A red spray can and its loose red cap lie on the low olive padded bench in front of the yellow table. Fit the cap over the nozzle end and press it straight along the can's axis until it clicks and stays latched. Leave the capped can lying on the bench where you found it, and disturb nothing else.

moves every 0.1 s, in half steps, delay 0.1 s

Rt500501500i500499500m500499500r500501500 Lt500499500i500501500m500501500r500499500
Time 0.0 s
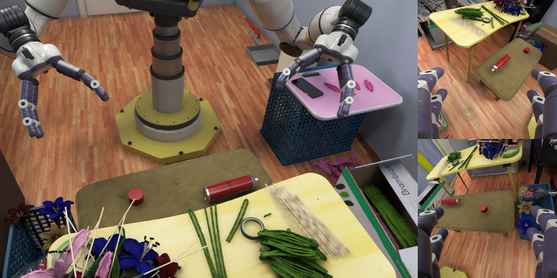C543 R400670460557561445419531450202t529383735i529616735m471616735r471384735e306689590 L600662490458563435411485543202t529617735i529383734m471383734r471617734e616684634

R503502498t500512500i500488500m500488500r500512500 L496502498500502500500t500488500i500512500m500512500r500488500
R509504493498498501500 L491502495502506499500i500512500m500512500r500488500
R517508489500494503500t500510499i500489499m500489499r500511499 L486504488504512499500t500490500i500511500m500511500r500489500
R523512484498492504500t500506499i500490499m500490499r500510499 L481506485506516498500t500494500i500511500m500511500r500489500
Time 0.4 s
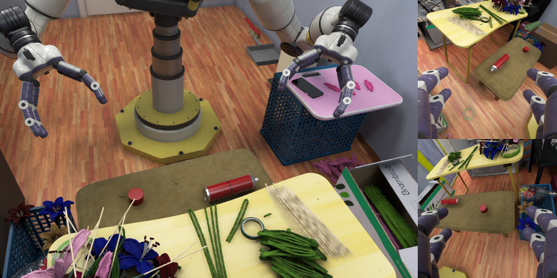C543 R401671459557561445419530449184t529395735i529605735m471605735r471395735e307689589 L598663489456563436412485546185t529605735i529395735m471395735r471605735e617684633

R530516480498492504500t500505500i500489500m500489500r500511500 L474508480508520497500t500495500i500511500m500511500r500489500
R534520479496492505500t500506500i500488500m500488500r500512500 L468510479508524497500t500494500i500511500m500511500r500489500
R536520477496492505500t500508500i500488500m500488500r500512500 L464512477508526497500t500493500i500511500m500511500r500489500
R536520477495490504500t500508500i500488500m500488500r500512500e523504477 L463512475508526497500t500492500i500511500m500511500r500489500
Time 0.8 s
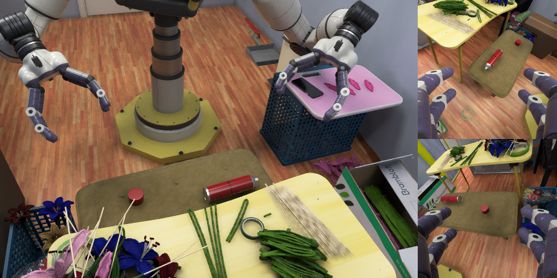C543 R408674455558562448422526443163t529403734i529591735m471591735r471409735e309688584 L592665485448567448420484558164t529598735i529408735m471408735r471592735e627679625

R534520476495490504500t500508500i500488500m500488500r500512500 L464512473506524495500t500492500i500511500m500511500r500489500
R533522477496490505500t500508500i500488500m500488500r500512500 L461512472505524494500t500492500i500511500m500511500r500489500
R533520477496492505500t500509500i500488500m500488500r500512500 L458514472505524494500t500491500i500512500m500512500r500488500
R536520477496492505500t500510500i500488500m500488500r500512500 L457516470504524492500t500491500i500512500m500512500r500488500
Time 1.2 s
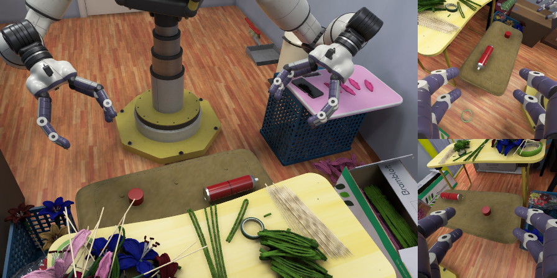C543 R415678450560563451426522437137t529414734i529576734m471576734r471424734e313688579 L584668480442572461432484571140t529587735i529422735m471422735r471578735e638673613

R533522477496492505500t500510500i500488500m500488500r500512500 L455516472502524493500t500491500i500512500m500512500r500488500
R533520477495490504500t500510500i500488500m500488500r500512500e524500479 L453516468501524492500t500491500i500512500m500512500r500488500
R533520477495490504500t500510500i500495500m500495500r500505500 L450520465500522490500t500490500i500512500m500512500r500488500
R534522479495490504500t500510500i500495500m500495500r500505500 L446522463499522488500t500490500i500505500m500505500r500495500
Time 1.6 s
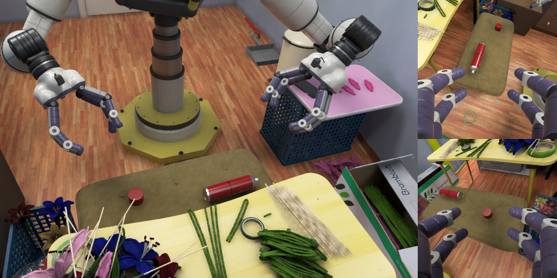C543 R423683445561564454430518431110t529426734i529562734m471562734r471438734e317687573 L574672474441577474445485582113t529575735i529436735m471436735r471564735e646666598

R531522478496492505500t500512500 L445526465499520488500t500490500i500505500m500505500r500495500
R533524477496492505500t500502500i500495500m500495500r500505500 L441526463497520487500t500489500i500503500m500503500r500497500
R533524477496492505500t500509499i500483498m500483498r500517498 L439528461496518485500t500500499i500501500m500501500r500499500
R532524480495492504500t500504500i500495500m500495500r500505500 L439530461493516485500t500494499i500512498m500512498r500488498
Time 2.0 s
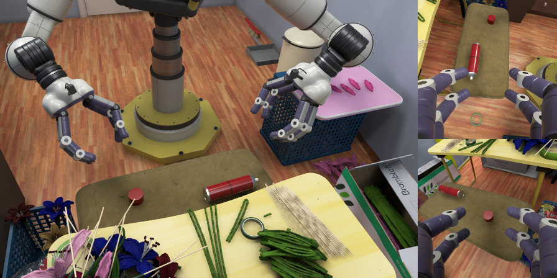C543 R430688441562565456434513426095t529436734i529557734m471557734r471443734e321686568 L562678467446582484458490590094t529562735i529443735m471443735r471558735e654656581

R532524480495492504500t500513499i500488498m500488498r500511498e525500480 L441532463492512483500t500495500i500501500m500501500r500499500
R531524478495490504500t500500501i500510501m500510501r500490501e525500480 L442534464491510482500t500495500
R528524481496492505500 L446532466492506483500t500498500i500500501m500500501r500500501e508448425
R523522484498494504500 L455530472492504486500t500498500i500498500m500498500r500502500e503458439
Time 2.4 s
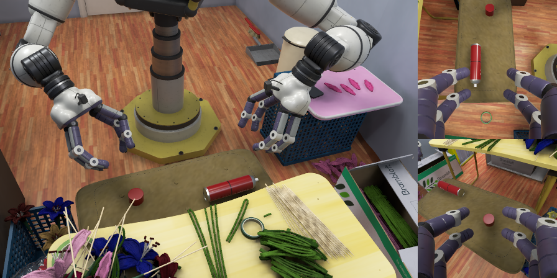C543 R437693436563566459439509421082t529444734i529552734m471552734r471448734e326685563 L551686459457589486466498594087t529558734i529445735m471445735r471555735e658642562

R520518487497494502500 L463526475491502489500e486498453
R522520486497494502500 L462532474490502487500t500499500e460556458
R523524484497494502500 L459540473492500483500e436592453
R525526483496492505500 L456546473492498481500e439572444
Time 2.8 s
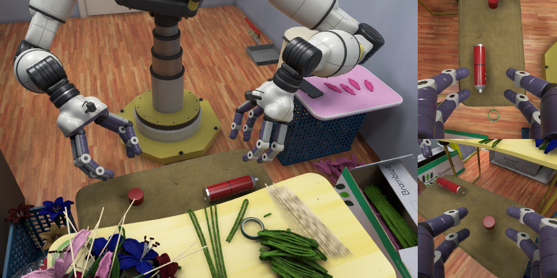C543 R442698434563567461443507418091t529442735i529559734m471559734r471442734e330684559 L544693453467593483468506594087t529556734i529444735m471444735r471556735e655641549

R524530482496492505500 L461548472493494478500e448542439
R523532484496492505500 L469550476493492478500
R522530486495492504500 L477546480493492478500
R517526489495494504500 L483540485494494482500
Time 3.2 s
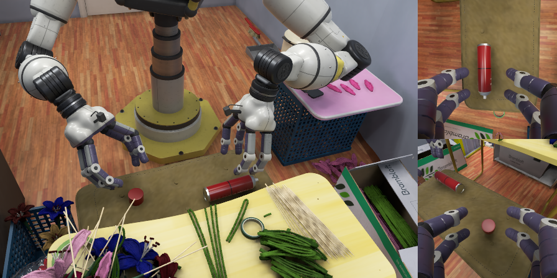C543 R447704430563569464448503414091t529441735i529559734m471559734r471442734e334683555 L538703448483596479465515593087t529556734i529444735m471444735r471556735e643653537

R512524493497496502500 L487530490495494486500
R508518497498496501500 L494520495497496490500
L496510498
hold
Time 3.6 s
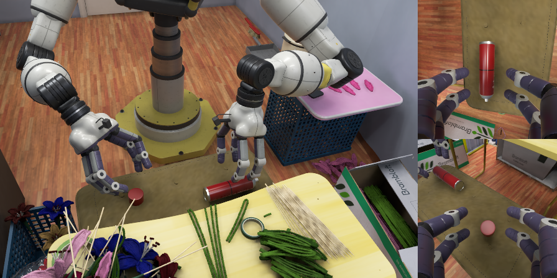C543 R449709429563569466452500412091t529441735i529559734m471559734r471442734e336683554 L537709446494597475464521591087t529556734i529444735m471444735r471556735e636658531

L500500500
hold
R505512496t500510500i500491500m500491500r500509500 L500512497t500495500i500505500m500505500r500495500
R515538491t500512500i500488500m500488500r500512500 L497540490
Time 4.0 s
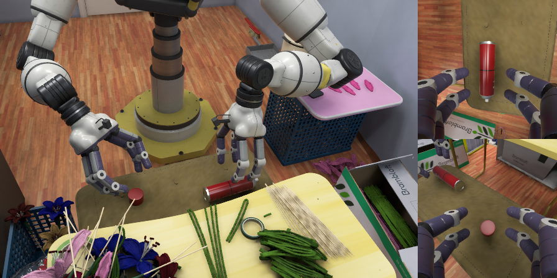C543 R449709429563569465452500412091t529442735i529558734m471558734r471442734e336683554 L537709446494597475464521591087t529556734i529444735m471444735r471556735e636658531

R523562487t500511500i500489500m500489500r500511500e529516505 L497564482t500495500i500505500m500505500r500495500e487524513
R525568486t500505499i500492499m500492499r500508499e533518507 L495568481t500495500i500505500m500505500r500495500e485528514
R521558488t500502500i500498500m500498500r500502500 L496558485t500495500i500505500m500505500r500495500
R517540492i500499500m500499500r500501500 L497542487t500495500i500505500m500505500r500495500
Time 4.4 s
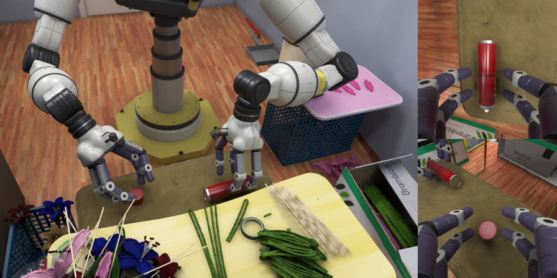C543 R454720426564569466452501412066t529454734i529546734m471546734r471454734e341685554 L536722442494597476464520591074t529549734i529450735m471450735r471550735e633662532

R509526495 L498528494t500495500i500505500m500505500r500495500
R503512498 L500512497t500495500i500505500m500505500r500495500
R500504500 Lt500495500i500505500m500505500r500495500
Lt500495500i500505500m500505500r500495500
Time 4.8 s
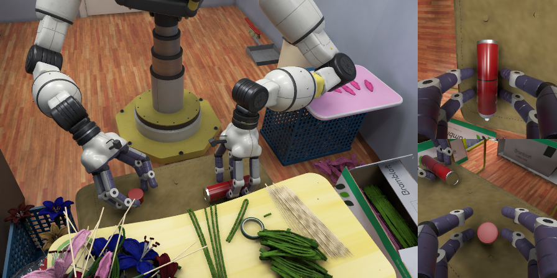C543 R456725425563569466452501412066t529455735i529546734m471546734r471454734e343685554 L536727441494597476464521591061t529543734i529456735m471456735r471544735e632664533

Lt500495500i500505500m500505500r500495500
Lt500495500i500505500m500505500r500495500
Lt500495500i500505500m500505500r500495500
Rt500511502i500494502m500494502r500506502 Lt500496500i500505500m500505500r500495500
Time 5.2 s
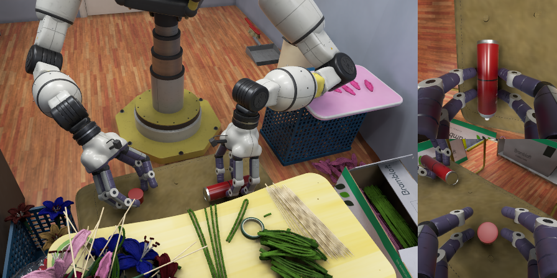C543 R456725425563569465452500412066t529455735i529546734m471546734r471454734e343686555 L536727441494597476464521591049t529536734i529462735m471462735r471538735e633664534

Rt500509503m500486497r500514497 Lt500495500i500505500m500501500r500499500
Rt500511502i500494502m500486497r500514497 Lt500498499i500503499m500504499r500496499
Rt500514499i500494501m500486496r500514496 Lt500489497i500516495m500518495r500483495
Rt500516498i500493501m500487496r500513496 Lt500481493i500529489m500531489r500470489
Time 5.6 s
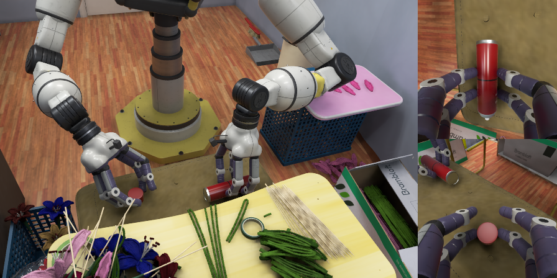C543 R456725425563569465452500412048t529466738i529540737m471537733r471464733e343686555 L536727441494597475464521591044t529534735i529465735m471463735r471537735e633664534

Rt500516497i500492500m500487496r500513496 Lt500476491i500535487m500536486r500464486
Ri500491500 Li500533487
Ri500491499
Ri500491499
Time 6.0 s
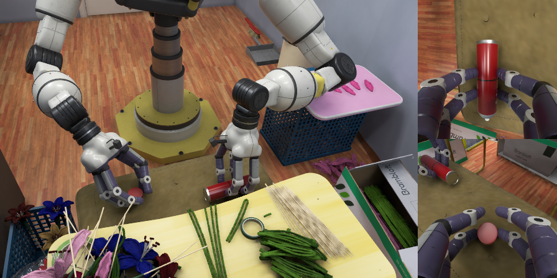C543 R456725425563569465452500412021t529484734i529530737m471535733r471465733e343686555 L536727441494597476464521591041t529533734i529467734m471465734r471535734e633664534

Ri500490499
hold
hold
hold
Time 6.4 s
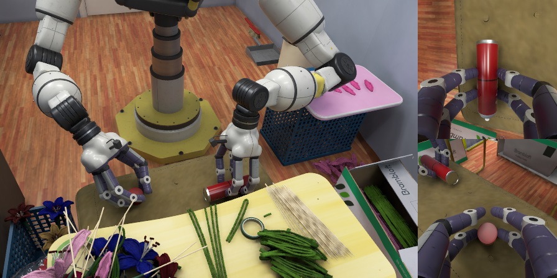C543 R456725425563569465452500412010t529485734i529520736m471535733r471465732e343686555 L536727441494597476464521591041t529533734i529467734m471465734r471535734e633664534

R500490500 L499488498499502498500
R500476500 L497476500499504496500
R497460500 L497468500498510491500
R496452498500498500500e495488486 L494470502498516484500
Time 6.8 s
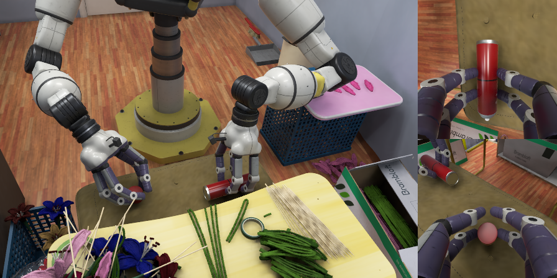C543 R456722425563569465451500413009t529485734i529519736m471535733r471465732e343685554 L535723441495597475466522592041t529533734i529467734m471465734r471535734e632663532

R492442496500496500500e492482481 L487468500496524478500
R491436495500492500500e490476475 L482468499495526474500
R486434495500492500500 L478470497495528474500e472476438
R486436495502490499500 L472474496495530474500e478454429
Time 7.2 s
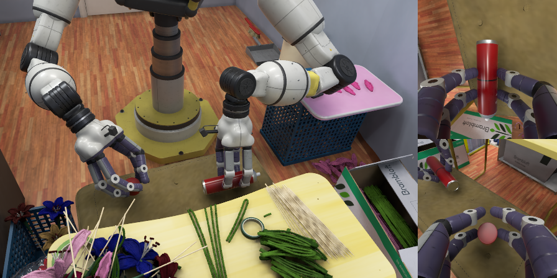C543 R454710425564569467454500411009t529485734i529519736m471535733r471465732e341682551 L533717441506596471486529595041t529533734i529467734m471465734r471535734e629661525

R484434495502490499500 L468476495492530473500e477444424
R482434493502490499500 L464478493493528475500e472446425
R481438495500492500500 L459482493494528476500e466450427
R479436493499492498500 L454482493494530476500e458448426
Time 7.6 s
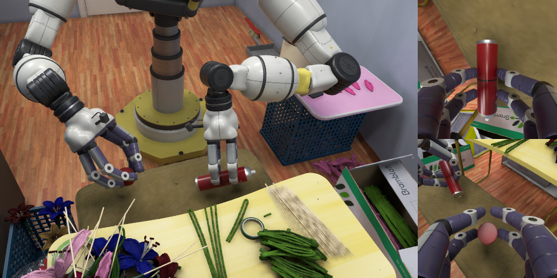C543 R451696424566569471460500408009t529485734i529519736m471535733r471465732e338676545 L527712439517591463513535593041t529533734i529467734m471465734r471535734e624652510

R477436493500492500500 L448482492492528476500e451448427
R474438490502490499500 L441486490492528476500e442448426
R475440491502490499500 L439486487493528478500e438446427
R475446491500492500500 L432486487493530478500e431444427
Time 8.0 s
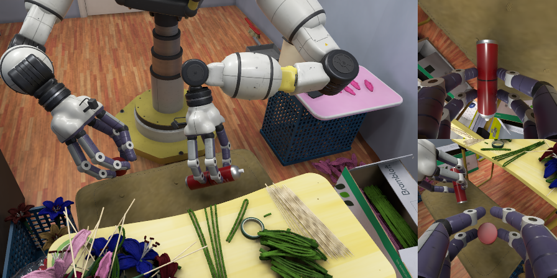C543 R446683422568569475466500406009t529485734i529519736m471535733r471465732e335669540 L516709437525584452539537585041t529533734i529467734m471465734r471535734e614641494

R475448491500494500500 L428486485492530476500e421440427
R474448490499494498500 L423486486490528477500e412436429
R474450490499494498500 L417488484488528479500e399424429
R476456488500494500500 L414492483488528479500e388412430
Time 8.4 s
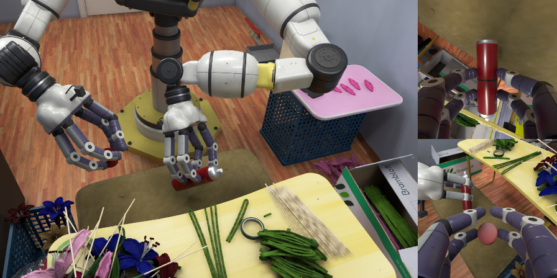C543 R441672421570568479471500404009t529485734i529519736m471535733r471465732e333662535 L501706433528575440562534571041t529533734i529467734m471465734r471535734e597629479

R476456488500494500500 L406490480488528479500e370400434
R476458488500494500500 L403492479488526479500e361404445
R477462487500496500500 L400494479488526479500e365440466
R479464486500496500500 L396496477487526477500
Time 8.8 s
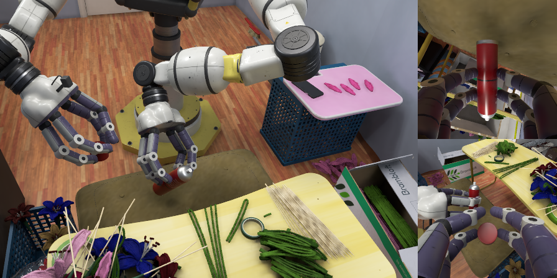C543 R436663418571568482475500403009t529485734i529519736m471535733r471465732e331656531 L481704427527562426580528553041t529533734i529467734m471465734r471535734e570611465

R482474481498496501500 L393498477486524478500
R486482475497496500500 L389498475481524479500
R500500477 L392500478478522479500e381508506
R511518481500500500500 L392506478477522477500e380514515
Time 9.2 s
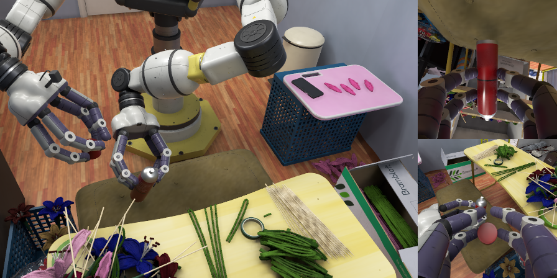C543 R433658414572568484479500402009t529485734i529519736m471535733r471465732e332650527 L459702421523547415592518535041t529533734i529467734m471465734r471535734e542607462

R517528487 L401512480477518477500e383522522
R518524491 L414514481474514477500
R516526495 L439524489478508482500e399522530
R515526496 L464530495482506486500e411512529
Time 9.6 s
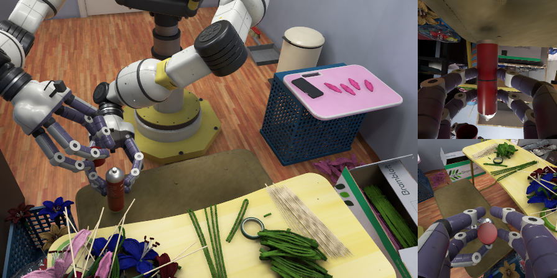C543 R436663412572568485479501402009t529485734i529519736m471535733r471465732e335649526 L439704415522526406597506524041t529533734i529467734m471465734r471535734e515611466

R515520496 L483528501488504491500e436502522
R514518495 L495526504495502496500e461502515
R513518497 L501522502e479500509
R512516499 L501516502503500500500e488494504
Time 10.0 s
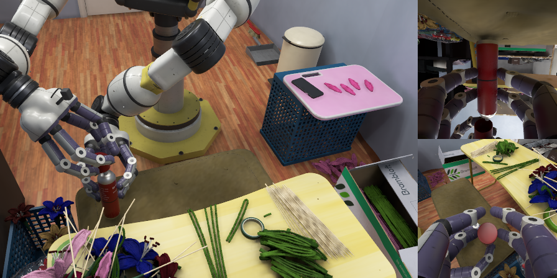C543 R439668411572568485479500402009t529485734i529519736m471535733r471465732e337651526 L436709415521516404598502522040t529533734i529467734m471465734r471535734e500613472

R506510498 L501508502e491494502
hold
hold
L500500500
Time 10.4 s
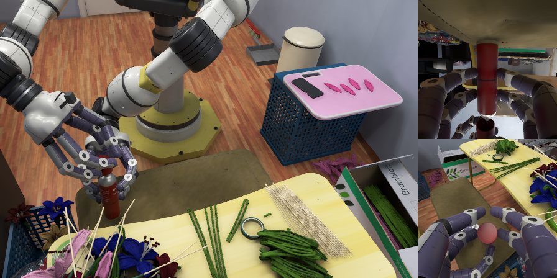C543 R440670410571568484479500402009t529485734i529519736m471535733r471465732e338652526 L436710415522517404598502522040t529533734i529467734m471465734r471535734e498612472

R501502502
R504512502500498503500 L500502500
R506524505496498505500 L500504500
R508534504496500505500 L500506500
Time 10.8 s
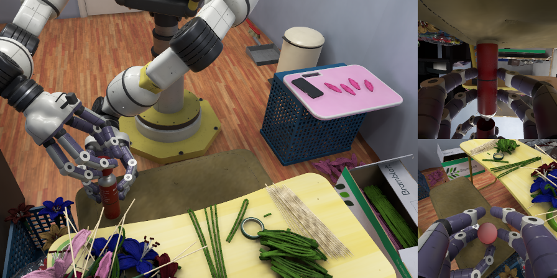C543 R441671411571569485479499402009t529485734i529519736m471535733r471465732e338652527 L436710415521517404597502522040t529533734i529467734m471465734r471535734e498612472

R504540505498500504500
R501534502500500503500 L500502500
R500526500
R500518500
